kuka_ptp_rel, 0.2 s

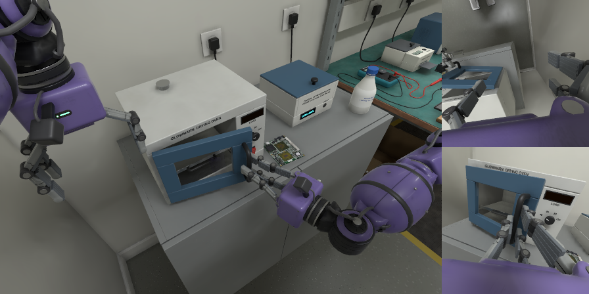R joints 67 49 -75 127 -45 -78 -86, 573 9 126, 97 26 1, 26 -97 -1, 12. L joints 123 84 -77 91 -75 98 -144, 605 297 296, 0 0 -100, 0 100 0, 128. Torso joints 393. Camera 254 243 591, 64 -32 -69, -51 -86 -8

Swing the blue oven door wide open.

R: PTP_REL {A1 -1.81, A2 -4.18, A3 -1.77, A4 2.70, A5 -2.62, A6 -4.07, A7 -4.29}
R: GRIP(0.0)
L: PTP_REL {A1 0.10, A2 0.14, A3 0.06, A4 0.37, A5 0.04, A6 0.05, A7 0.26}
